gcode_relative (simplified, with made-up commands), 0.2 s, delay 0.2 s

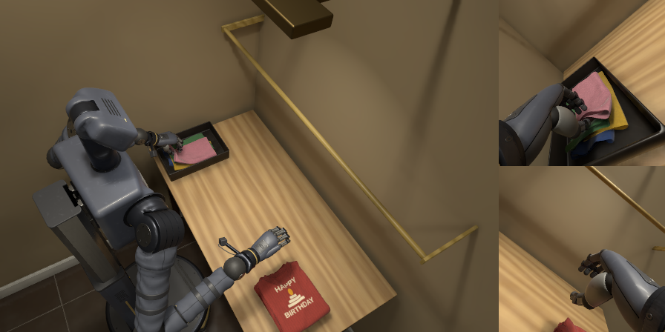R 426 -339 1021, 64 2 -77, 77 3 64, 45, tips 15 17 125, 21 76 125, 4 77 125, -13 78 122, -28 80 109. L 402 333 870, 21 -3 -98, -97 15 -21, 17, tips 15 -31 124, 21 -63 125, 4 -63 125, -13 -64 121, -28 -66 109. Base. Camera -48 -697 2248, 39 44 -81, 78 -62 4

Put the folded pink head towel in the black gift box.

T1 G91 G1 X0.0 Y0.0 Z0.0 A0.0 B0.0 C0.0 S45.1
T2 G91 G1 X-2.2 Y0.6 Z0.8 A0.1 B0.8 C0.0 S30.5
T2 M100 (thumb) 0.1 2.6 0.3
T2 M100 (index) 0.0 -2.4 -0.1
T2 M100 (middle) 0.0 -2.1 -0.1
T2 M100 (ring) 0.0 -2.2 0.0
T2 M100 (little) 0.0 -2.4 0.0
